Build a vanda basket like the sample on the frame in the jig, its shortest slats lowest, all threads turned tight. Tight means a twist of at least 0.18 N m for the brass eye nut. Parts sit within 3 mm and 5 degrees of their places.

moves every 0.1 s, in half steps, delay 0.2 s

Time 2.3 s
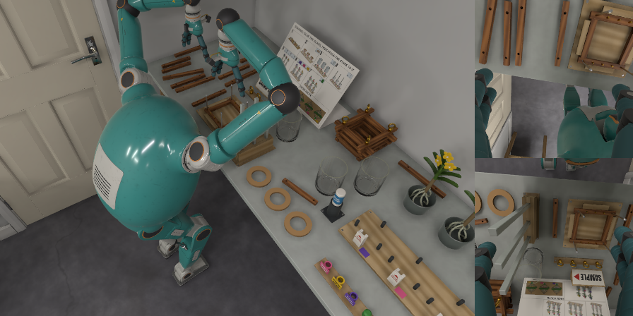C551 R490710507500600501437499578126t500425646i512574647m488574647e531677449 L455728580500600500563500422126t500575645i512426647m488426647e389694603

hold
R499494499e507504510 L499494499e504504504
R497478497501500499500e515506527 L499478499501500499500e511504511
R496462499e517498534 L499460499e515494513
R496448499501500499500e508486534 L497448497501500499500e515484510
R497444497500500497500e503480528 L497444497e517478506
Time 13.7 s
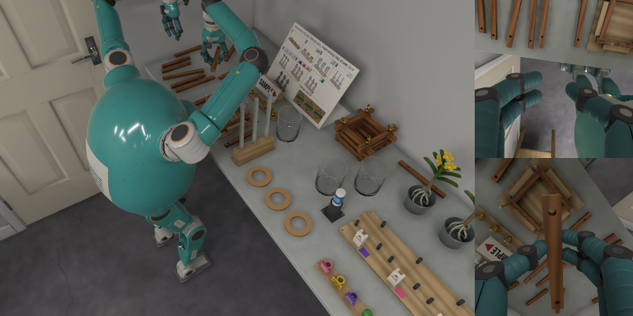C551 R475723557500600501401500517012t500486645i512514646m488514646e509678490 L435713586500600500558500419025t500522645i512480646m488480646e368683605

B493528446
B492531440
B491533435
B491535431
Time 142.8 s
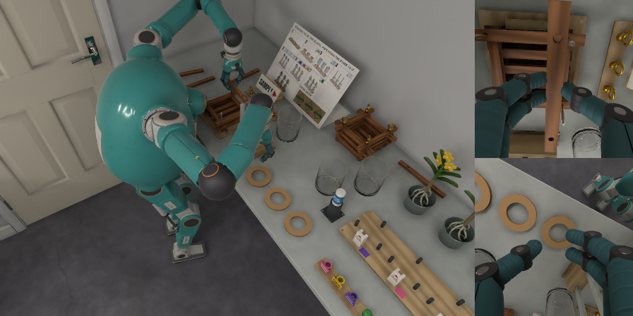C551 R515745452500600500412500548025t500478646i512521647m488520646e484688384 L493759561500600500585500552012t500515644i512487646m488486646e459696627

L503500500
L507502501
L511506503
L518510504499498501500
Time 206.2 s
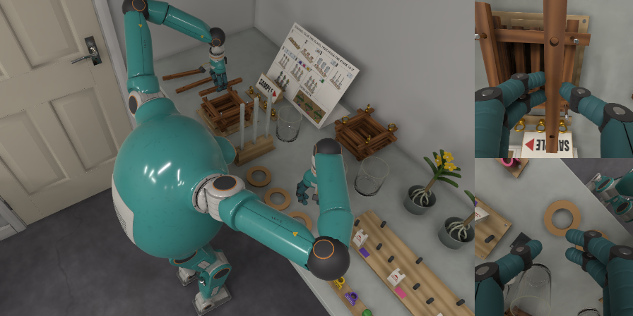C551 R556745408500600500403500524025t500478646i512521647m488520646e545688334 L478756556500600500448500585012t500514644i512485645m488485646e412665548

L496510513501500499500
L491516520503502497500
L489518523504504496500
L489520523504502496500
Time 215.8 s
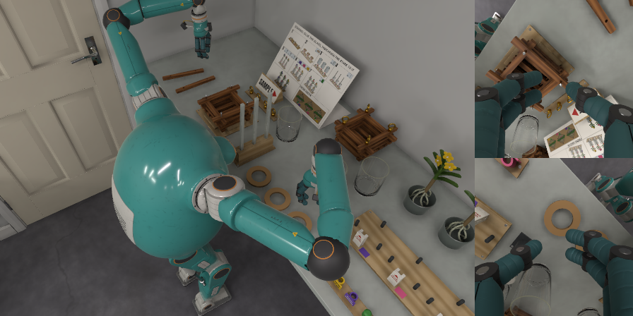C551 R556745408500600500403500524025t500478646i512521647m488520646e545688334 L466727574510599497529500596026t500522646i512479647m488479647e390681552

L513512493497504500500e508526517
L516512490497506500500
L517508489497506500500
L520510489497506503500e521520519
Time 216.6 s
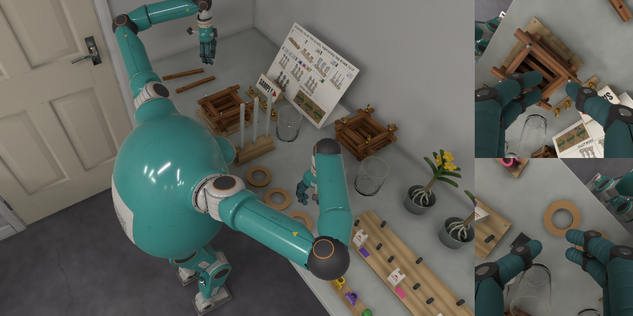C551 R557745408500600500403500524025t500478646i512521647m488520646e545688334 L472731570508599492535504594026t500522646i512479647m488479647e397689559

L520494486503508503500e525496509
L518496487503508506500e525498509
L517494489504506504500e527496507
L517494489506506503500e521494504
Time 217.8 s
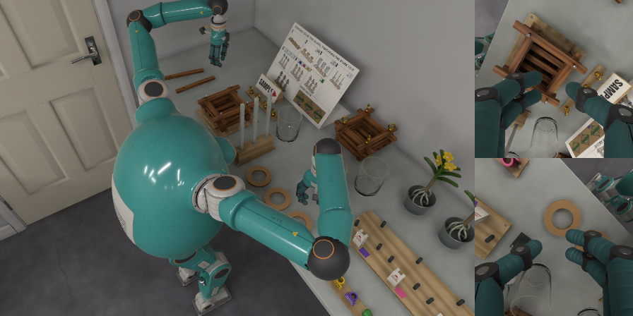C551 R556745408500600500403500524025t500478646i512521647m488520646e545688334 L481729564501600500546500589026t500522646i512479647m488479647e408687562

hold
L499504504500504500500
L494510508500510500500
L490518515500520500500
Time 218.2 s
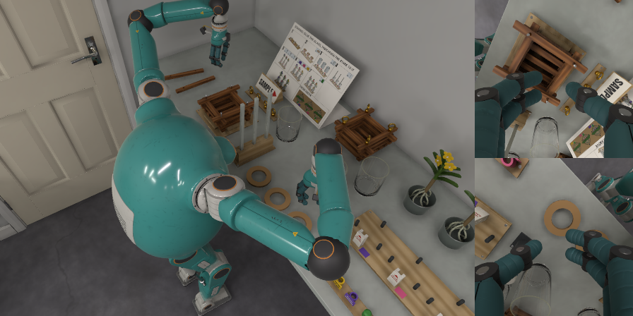C551 R556745408500600500403500524025t500478646i512521647m488520646e545688334 L481729564500600500547500588026t500522646i512479647m488479647e409687562

L486528523500530500500
L481538532500540500500
L477548539500550500500
L473556546500562500500
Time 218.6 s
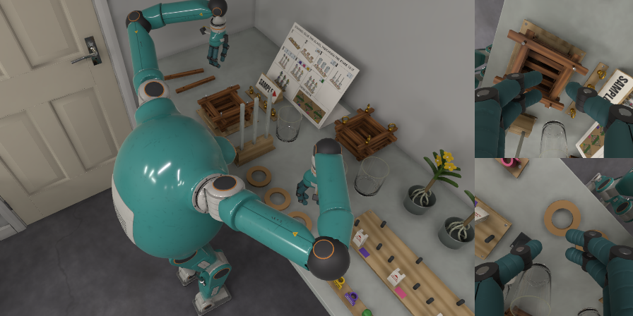C551 R556745408500600500403500524025t500478646i512521647m488520646e545688334 L479734568500600500562500578026t500522646i512479647m488479647e405688562

L470562552500570500500
L467566555500572500500
L466568556500574500500
L467566555500574500500
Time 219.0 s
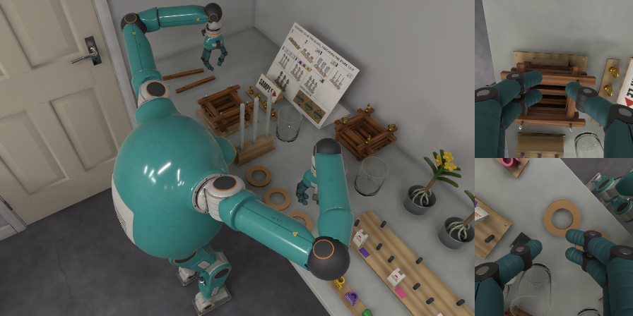C551 R556745408500600500403500524025t500478646i512521647m488520646e545688334 L473746578500600500591500541026t500522646i512479647m488479647e400690561

L467566552500574500500
L467566555500574500500
L467566555500574500500
L468566554500574500500e506508503
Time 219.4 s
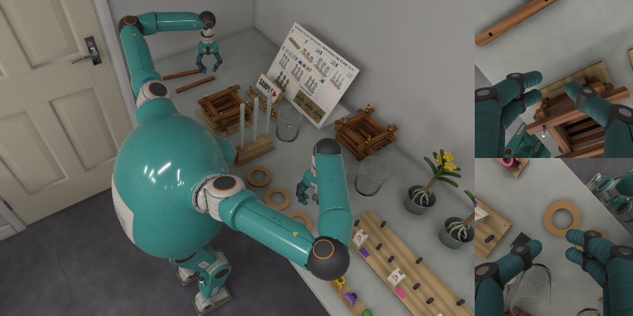C551 R556745408500600500403500524025t500478646i512521647m488520646e545688334 L466761590500600499599500488026t500522646i512479647m488479647e399693561

L467564552501572499500
L471556548501566499500
L473552541501558501500
L480542534501546501500
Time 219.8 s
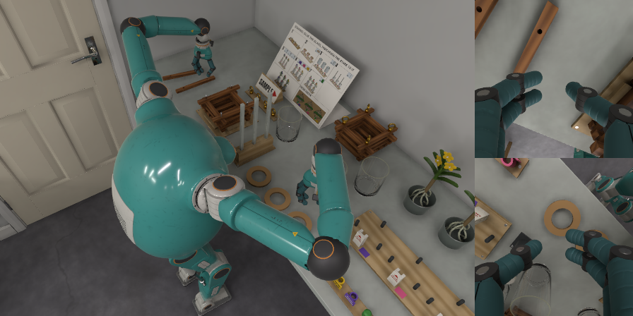C551 R557745408500600500403500524025t500478646i512521647m488520646e545688334 L459775602500600499579500439026t500522646i512479647m488479647e401695563

L484532527500536500500
L490520518500524500500
L494512508500514500500
L497506503501508499500
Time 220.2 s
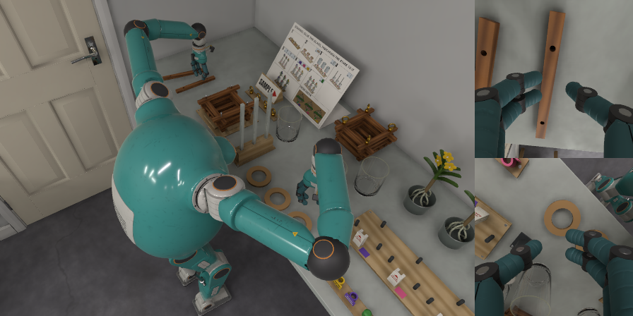C551 R556745408500600500403500524025t500478646i512521647m488520646e545688334 L455783609500600499555500417026t500522646i512479647m488479647e403699564

hold
hold
hold
L492506494500498500500
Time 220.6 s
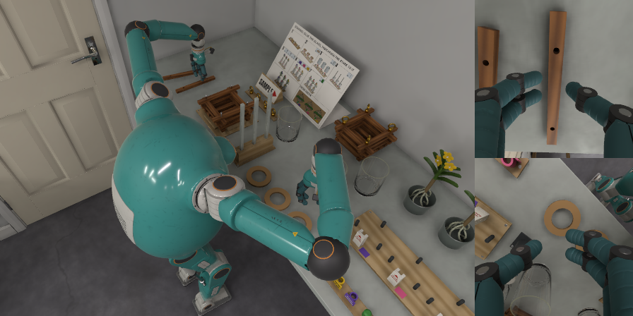C551 R556745408500600500403500524025t500478646i512521647m488520646e545688334 L455784610500600500551500414026t500522646i512479647m488479647e403699564

L482516490
L480528489
L486536491
L493532496
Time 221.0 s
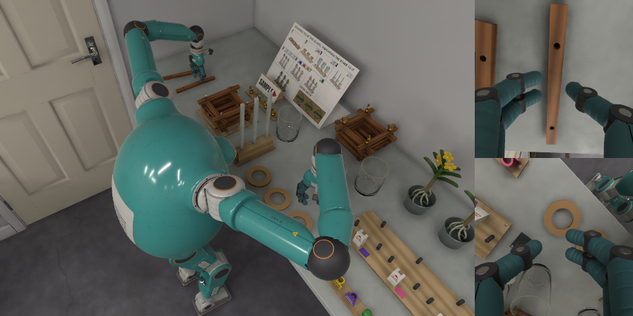C551 R556745408500600500403500524025t500478646i512521647m488520646e545688334 L453787608500600500552500414026t500522646i512479647m488479647e401699563

L499522499
hold
L500504500
hold
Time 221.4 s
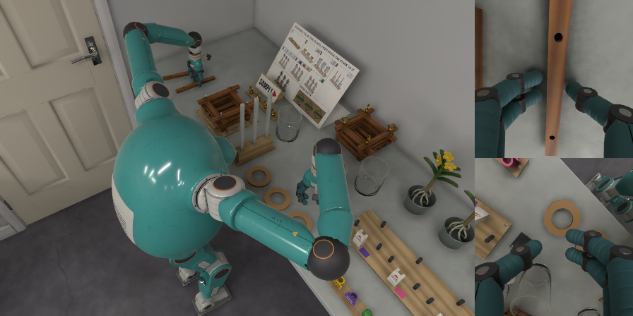C551 R556745408500600500403500524025t500478646i512521647m488520646e545688334 L451792608500600500552500415025t500522646i512479647m488479647e401700564

hold
L500502500t500495500i500505500m500505500
hold
Lt500495500i500506500m500505500
L499500501t500495500i500506500m500505500
Lt500495500i500506500m500505500
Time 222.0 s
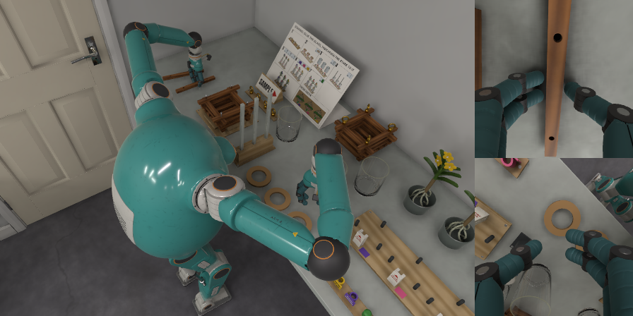C551 R556745408500600500403500524025t500478646i512521647m488520646e545688334 L451792607500600500552500414018t500518646i512483647m488483647e401700564

Lt500500499i500501500m500503500
L500502500t500489496i500508497m500508497
L500500500t500479490i500516493m500515493
L500488500t500472485i500521490m500520490
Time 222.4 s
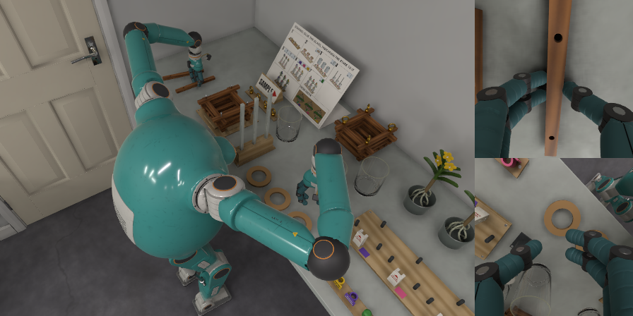C551 R556745408500600500403500524025t500478646i512521647m488520646e545688334 L451792608500600500552500415015t500518646i512486647m488485647e401700564

L500470500i500521490
L500442500t500473486i500522490m500521490
L503416500
L507398496499502501500
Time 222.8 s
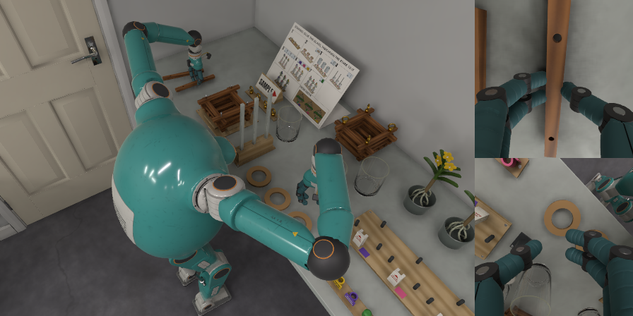C551 R556745408500600500403500524025t500478646i512521647m488520646e545688334 L451788607500600500552500414012t500515645i512486647m488486647e400697563

L513396490499508501500
L527416479500520500500
L541442465500532500500
L557470452499544501500
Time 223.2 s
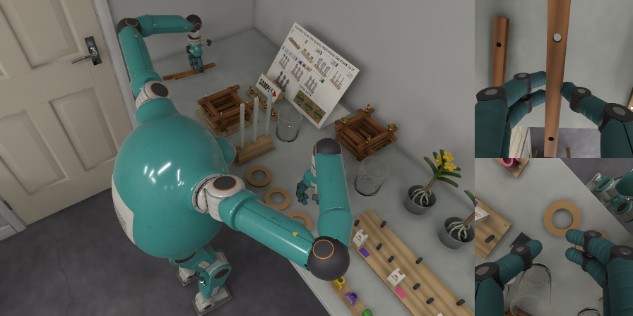C551 R556745408500600500403500524025t500478646i512521647m488520646e545688334 L453766606500600500548500412012t500515645i512486647m488486647e396693560

L571486441499554501500
L584496431497562500500e539504514
L590498423497568500500e545502514
L594496421499572499500
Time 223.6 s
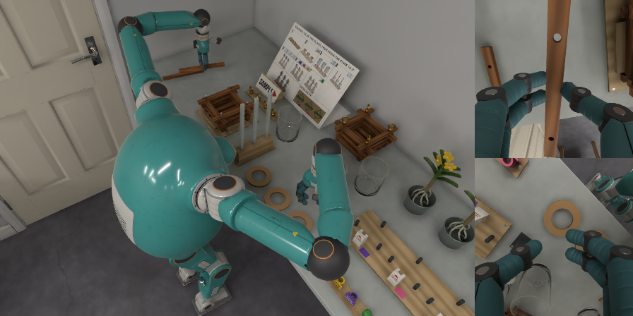C551 R556745408500600500403500524025t500478646i512521647m488520646e545688334 L466760595500600501514501401012t500515645i512486647m488486647e402693562

L591500421500572500500
L591498421500572500500
L590498423497570500500
L583498430497564500500
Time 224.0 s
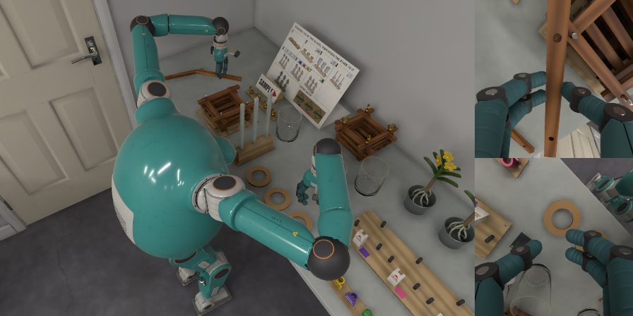C551 R556745408500600500403500524025t500478646i512521647m488520646e545688334 L486760577499600501461500408012t500515645i512486647m488486647e415695566

L573498440499556499500
L558498451499544499500
L544498462500534500500e547500499
L528500475500522500500
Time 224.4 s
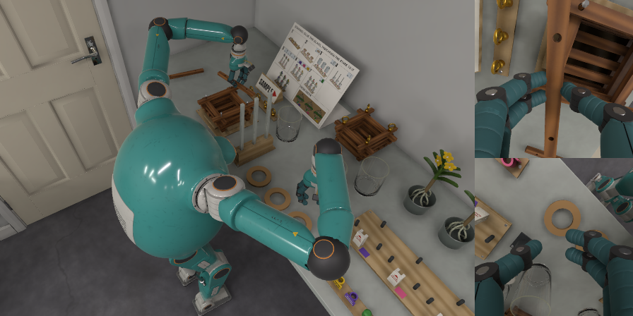C551 R557745408500600500403500524025t500478646i512521647m488520646e545688334 L503759563500600500424500435012t500515645i512486647m488486647e430698568

L518500485499514499500
L507500493
L501500499500502500500
hold
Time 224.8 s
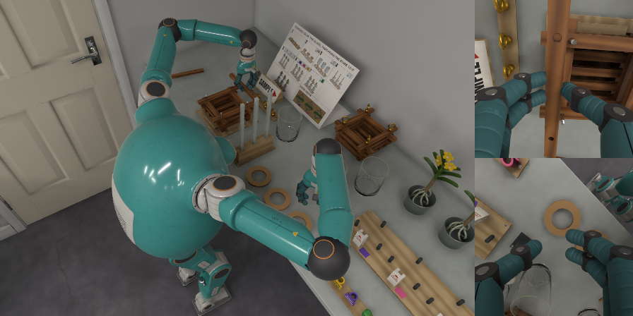C551 R557745408500600500403500524025t500478646i512521647m488520646e545688334 L508759558500600500415500448012t500515645i512486647m488486647e435698567

Lt500475487i500522489
L499500499
L493502499501500499500
L484504498
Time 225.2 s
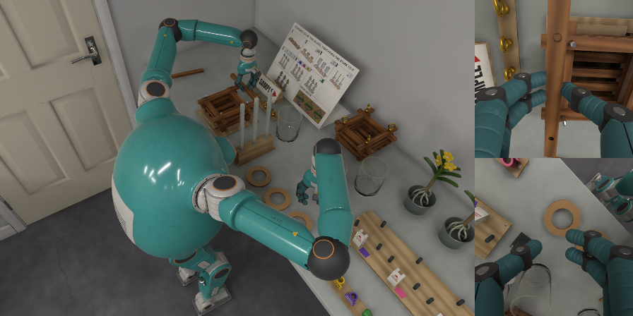C551 R557745408500600500403500524025t500478646i512521647m488520646e545688334 L508759558500600500415500448012t500515645i512486647m488486647e435698567

L479508498503498497500
L477508497501498496500
L480508497501500496500
L486510497
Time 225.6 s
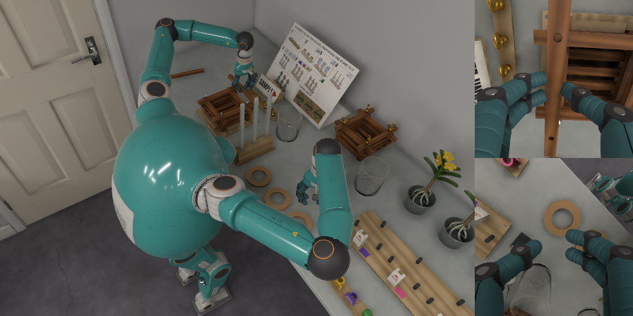C551 R556745408500600500403500524025t500478646i512521647m488520646e545688334 L504761557502600501415502447012t500515645i512486647m488486647e430698568

hold
L499504501
L500506500
L500512500
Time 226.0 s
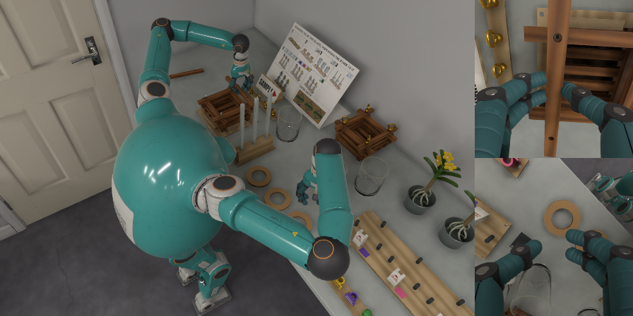C551 R557745408500600500403500524025t500478646i512521647m488520646e545688334 L503762557503600502415504447012t500515645i512486647m488486647e427698568

L500514500
L500514500
L500512500
L500512500
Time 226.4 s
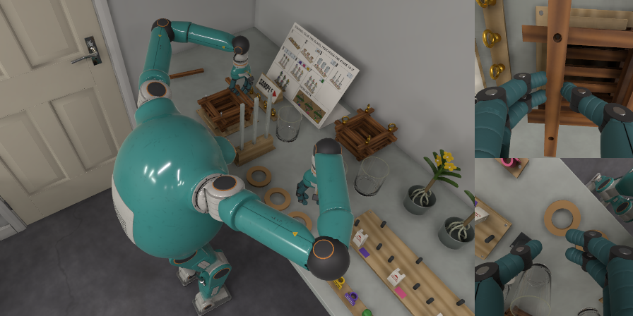C551 R556745408500600500403500524025t500478646i512521647m488520646e545688334 L502765557503600502415503447012t500515645i512486647m488486647e428699568

hold
hold
hold
L500504500
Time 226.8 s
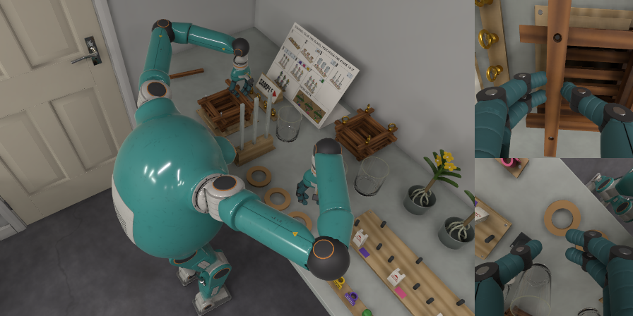C551 R556745408500600500403500524025t500478646i512521647m488520646e545688334 L502767557503600502415503447012t500515645i512486647m488486647e428699568

L500510500
L500514500
L500512500
L500508500
hold
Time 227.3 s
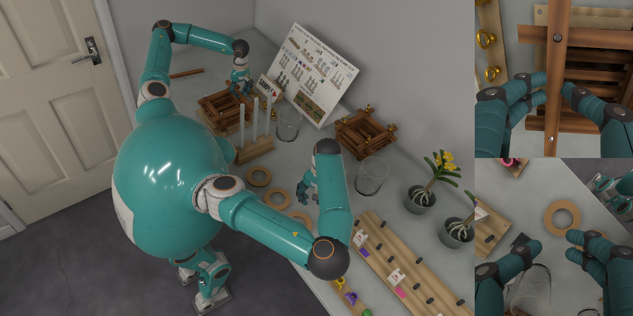C551 R556745408500600500403500524025t500478646i512521647m488520646e545688334 L502769557503600502415503447012t500515645i512486647m488486647e428700568

hold
Lt500481492i500517493m500517493
Lt500493498i500506498m500506498
Lt500501500i500499500m500499500
Lt500502500i500498500m500498500
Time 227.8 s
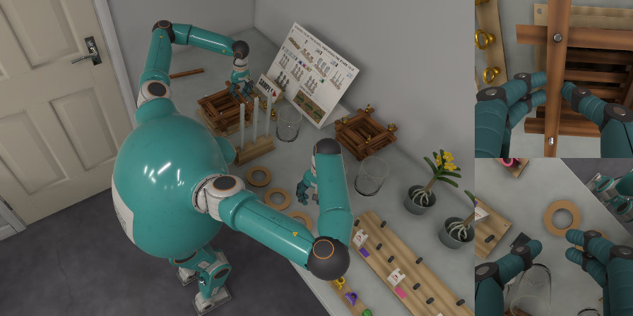C551 R556745408500600500403500524025t500478646i512521647m488520646e545688334 L502769557503600502415504447012t500516645i512486647m488486647e428700568

Lt500503500i500497500m500497500
Lt500503500i500496500m500496500
Lt500505500i500495500m500495500
Lt500503500
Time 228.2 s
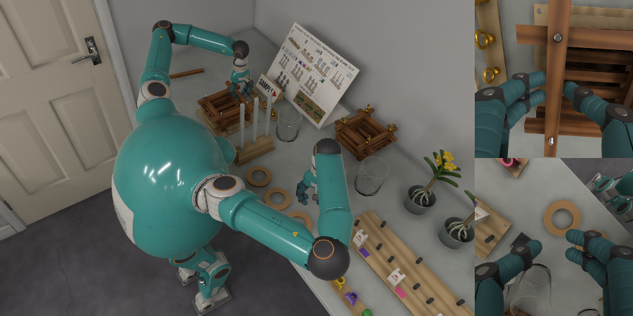C551 R556745408500600500403500524025t500478646i512521647m488520646e545688334 L502769557503600502415503447018t500519645i512483647m488483647e428700568

hold
hold
hold
hold
hold
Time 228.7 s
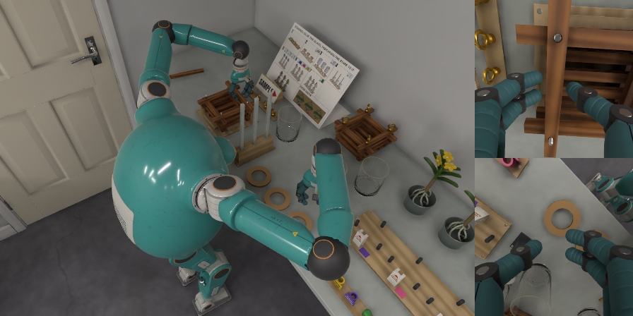C551 R556745408500600500403500524025t500478646i512521647m488520646e545688334 L502769557503600502415503447026t500522646i512479647m488479647e428700568

hold
L500498500
L500488500499500501500
L501472499499500504500
L501450499499500504500
L499436501499498504500
L490444513499494501500
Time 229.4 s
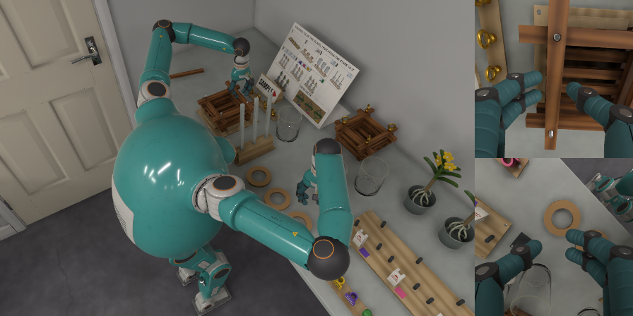C551 R556745408500600500403500524025t500478646i512521647m488520646e545688334 L503763557501600501415501447026t500522646i512479647m488479647e429699568

L479460524499488501500
L459484544499476501500
L443506562500466500500e443490494
L432524573500460500500e435490491
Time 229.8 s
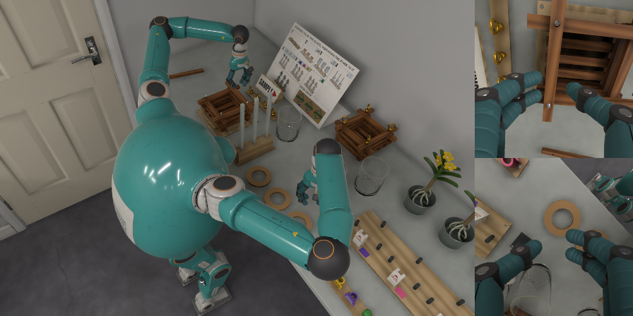C551 R557745408500600500403500524025t500478646i512521647m488520646e545688334 L498754562500600500421500439026t500522646i512479647m488479647e424695567

L427534577500456500500
L424538580501454501500
L424536580503456500500
L424538580501456499500
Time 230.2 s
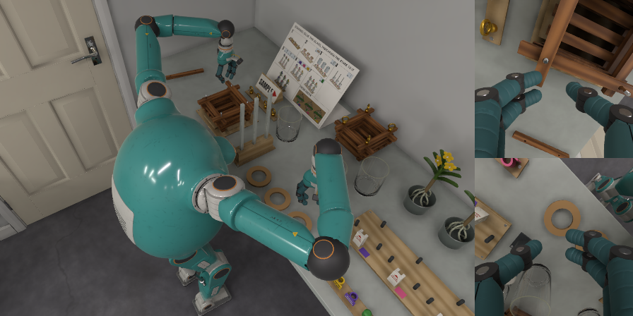C551 R556745408500600500403500524025t500478646i512521647m488520646e545688334 L483761579500600500444500417026t500522646i512479647m488479647e410694565

L424538580500456500500
L424538580501456501500
L427538580501456501500
L426538581501456501500
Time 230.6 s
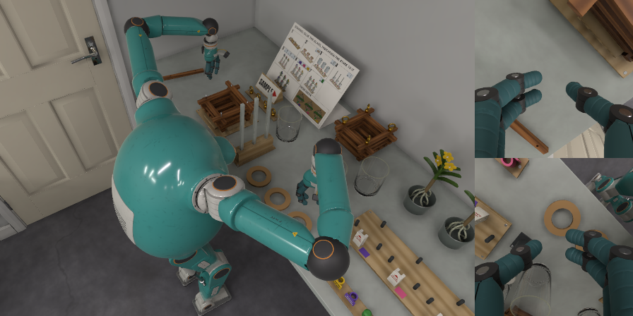C551 R556745408500600500403500524025t500478646i512521647m488520646e545688334 L467769596500600500475500403026t500522646i512479647m488479647e402695563

L426538579503456500500
L424538577503456500500
L429536576501458499500
L437532567500462500500
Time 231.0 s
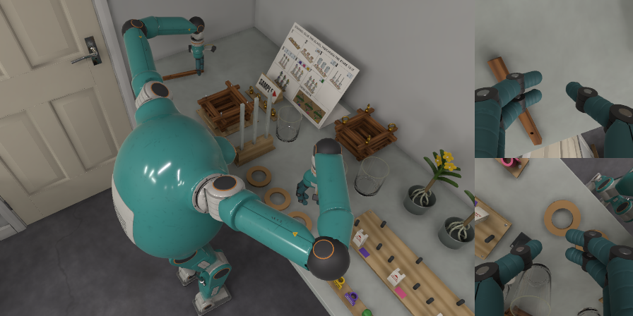C551 R556745408500600500403500524025t500478646i512521647m488520646e545688334 L451778614500600500508500400026t500522646i512479647m488479647e401697563

L449526553501470501500
L466516537501480501500e517508506
L481510521503488500500e510504504
L491502511503494500500
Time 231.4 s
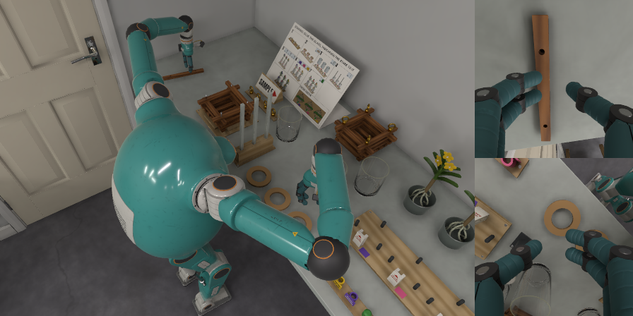C551 R556745408500600500403500524025t500478646i512521647m488520646e545688334 L440783626500600499531499405026t500522646i512479647m488479647e404702565

hold
hold
hold
L492510497
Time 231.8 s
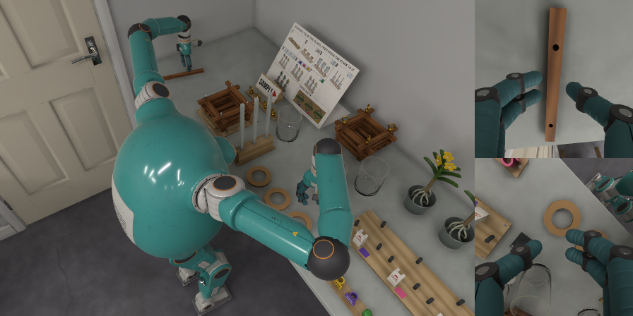C551 R556745408500600500403500524025t500478646i512521647m488520646e545688334 L438784628500600500534500406026t500522646i512479647m488479647e405702565

L483520494
L482532496
L486538497
L493532499
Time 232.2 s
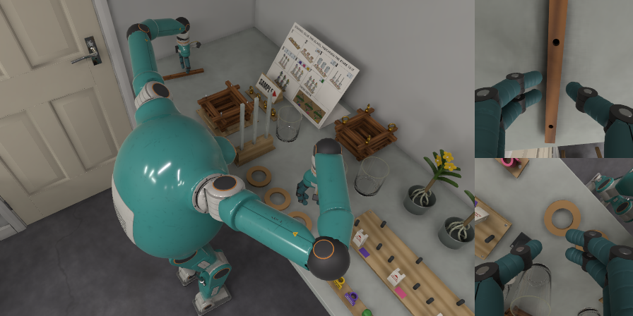C551 R556745408500600500403500524025t500478646i512521647m488520646e545688334 L436788627500600500534501406026t500522646i512479647m488479647e404703565

L500518500
L500508500
hold
L500504500
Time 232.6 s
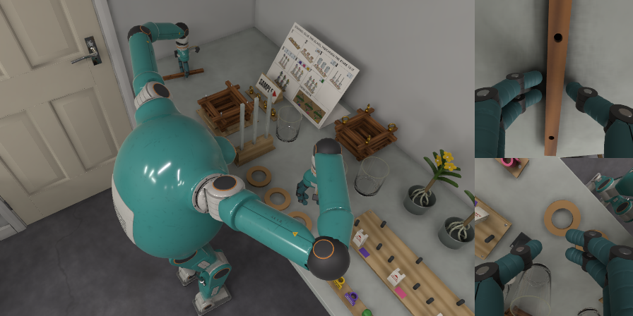C551 R557745408500600500403500524025t500478646i512521647m488520646e545688334 L435792627500600500533500406026t500522645i512479647m488479647e404704565

hold
Lt500496500i500505500m500505500
L500502500t500495500m500506500
Li500506500
Lt500495500i500506500m500506500
Lt500495500i500506500m500506500
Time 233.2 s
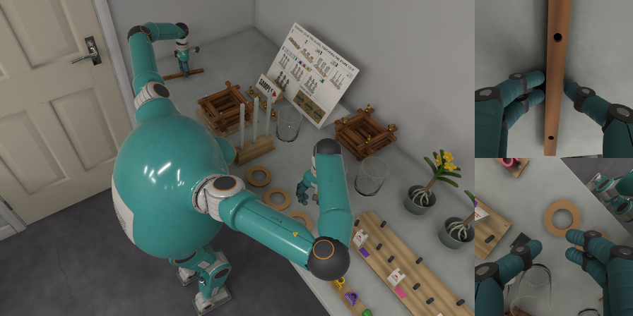C551 R556745408500600500403500524025t500478646i512521647m488520646e545688334 L435792627500600500534500406018t500518645i512483647m488484647e404704565

L500502500t500500499i500506500m500501500
Lt500490496i500507497m500508497
Lt500480491i500514493m500515493
L500500500t500472486i500520490m500521490
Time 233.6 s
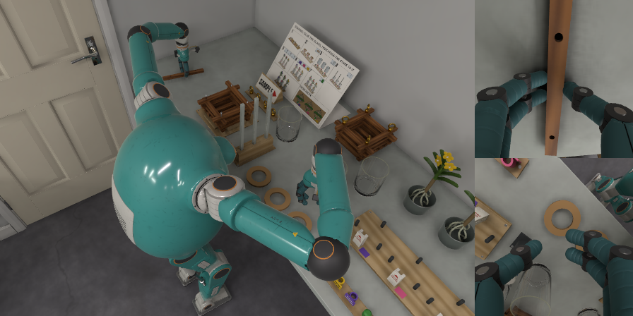C551 R556745408500600500403500524025t500478646i512521647m488520646e545688334 L435792627500600501534501406014t500517645i512487647m488486647e404704565

L500488500
L500474500i500520490m500521490
L500448500
L501424499
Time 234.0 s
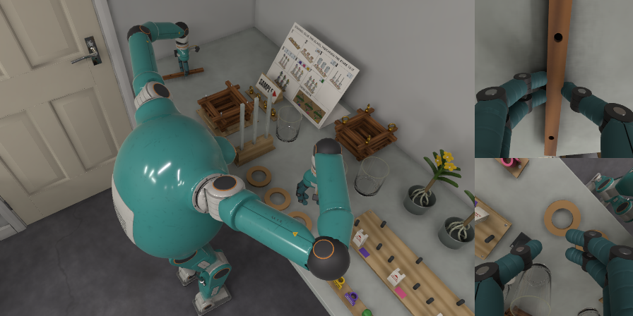C551 R556745408500600500403500524025t500478646i512521647m488520646e545688334 L435790627500600501533501406012t500516645i512487646m488487647e403703565

L504402496499502499500
L507396487499506499500
L521410462499518501500
L537434435499530501500
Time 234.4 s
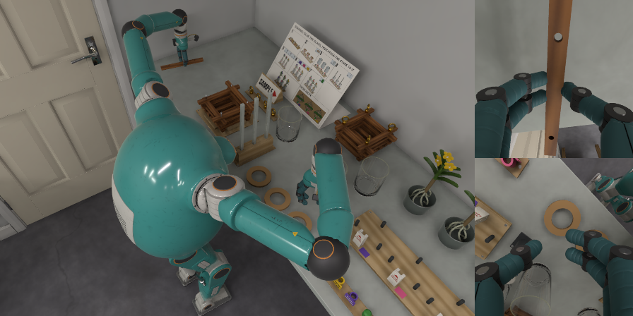C551 R556745408500600500403500524025t500478646i512521647m488520646e545688334 L436770625500600500531500405012t500516645i512487646m488487647e399696562

L549462415499540501500
L553482406499544499500
L556492400499546499500
L557496399497546500500
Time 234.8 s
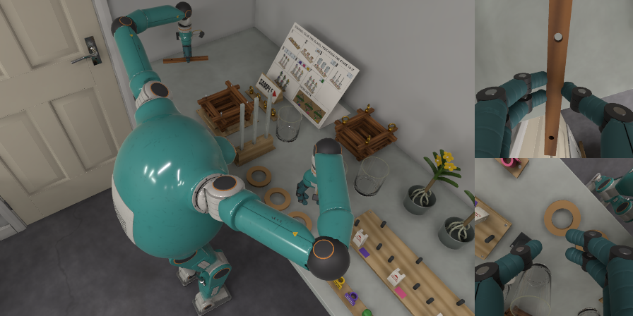C551 R556745408500600500403500524025t500478646i512521647m488520646e545688334 L445760608500600501504501400012t500516645i512487646m488487647e392690557

L557498399497546500500
L559498400497548500500
L557498399499548499500
L557500399499546499500
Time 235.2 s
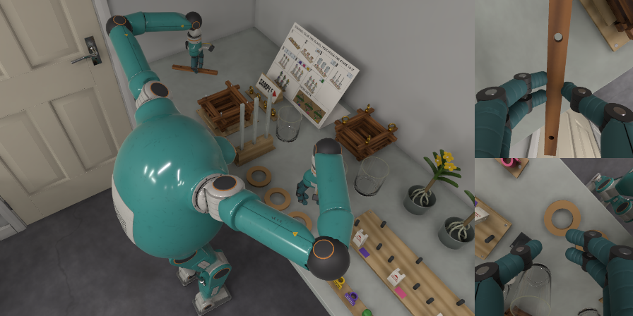C551 R556745408500600500403500524025t500478646i512521647m488520646e545688334 L457760586500600501469500405012t500516645i512487646m488487647e390689556

L557498399497546500500
L557498399497546500500
L557498401497546500500e545508523
L554500404497544500500
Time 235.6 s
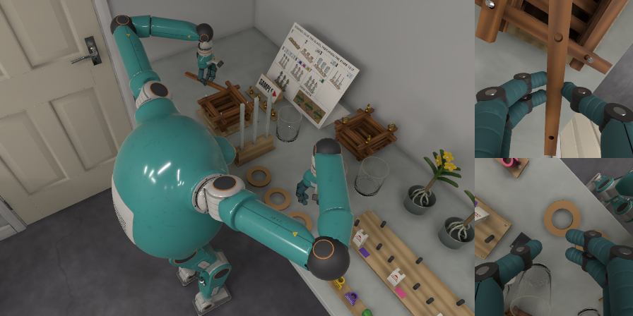C551 R556745408500600500403500524025t500478646i512521647m488520646e545688334 L469759563500600501438500422012t500516645i512487646m488487647e395690559

L547498417500538500500
L537500432500530500500
L526498455499522499500
L514500472497514500500
